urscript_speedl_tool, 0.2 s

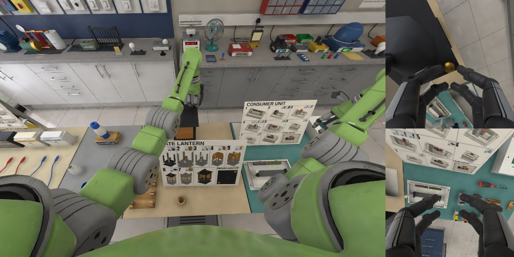R 588 478 323, -1 100 0, 97 0 23, 39, tips 18 -27 147, 18 28 146, -18 28 146, -18 -28 146. L 21 539 533, 10 99 -5, 44 0 90, 25, tips 19 20 146, 18 -20 147, -18 -9 143, -18 9 143. Base. Head -2 56. Camera 790, 0 83 55, 100 0 0

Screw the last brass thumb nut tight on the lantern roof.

speedl(in_tool([0.000, 0.000, 0.000, 0.00, 0.00, 0.00]), a=5) # right
rq_move(175) # right
set_thumb([0.000, 0.000, 0.000]) # right
set_index([0.000, 0.000, 0.000]) # right
set_middle([0.000, 0.000, 0.000]) # right
set_ring([0.000, 0.000, 0.000]) # right
speedl(in_tool([0.003, 0.032, -0.008, -0.20, 0.00, -1.83]), a=5) # left
rq_move(187) # left
set_thumb([-0.005, 0.004, 0.000]) # left
set_index([0.000, -0.004, 0.000]) # left
set_middle([0.000, -0.035, 0.011]) # left
set_ring([0.000, 0.035, 0.011]) # left
set_base([0.000, 0.000, 0.00])
set_head([0.00, 0.00])
